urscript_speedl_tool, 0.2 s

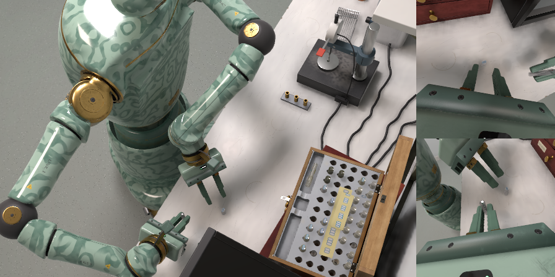R -188 1222 389, 41 58 71, 86 1 -50, 9. L -104 1236 454, 28 79 -55, -89 0 -46, 32. Camera 1301, -9 89 45, 100 10 0

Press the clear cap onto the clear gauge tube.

speedl(in_tool([-0.006, -0.002, -0.004, 0.00, 0.00, 0.00]), a=5) # right
rq_move(255) # right
speedl(in_tool([-0.009, -0.016, 0.032, 0.09, 0.03, -0.13]), a=5) # left
rq_move(182) # left
